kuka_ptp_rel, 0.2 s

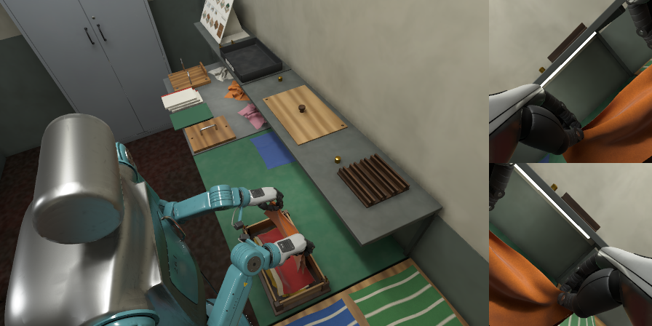R joints 8 1 -37 117 -30 -71 35, 457 -53 223, 38 0 -93, 93 1 38, 0, tips 18 44 123, 21 58 126, 4 54 124. L joints 2 6 -25 124 -21 -67 27, 456 127 224, 38 0 -92, -92 -1 -38, 0, tips 20 -45 122, 21 -59 127, 5 -55 126. Torso joints 428. Base. Camera 249 -393 1064, 16 66 -73, 93 -35 -12

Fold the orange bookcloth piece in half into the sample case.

R: PTP_REL {A1 -0.02, A2 0.04, A3 0.03, A4 0.05, A5 0.04, A6 0.01, A7 0.00}
L: PTP_REL {A1 0.01, A2 -0.04, A3 -0.04, A4 0.00, A5 -0.06, A6 -0.02, A7 0.00}
